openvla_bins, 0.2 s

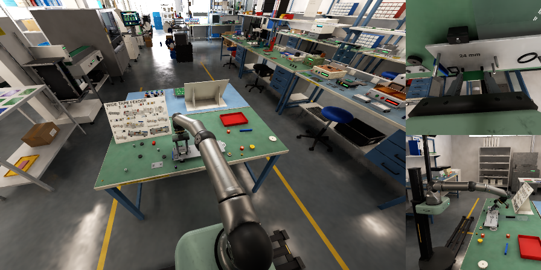R -133 109 906, 15 99 5, 97 -16 16, 49. Base. Camera 1565, 0 -72 -70

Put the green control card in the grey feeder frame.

128 129 127 128 128 128 90 128 128 128
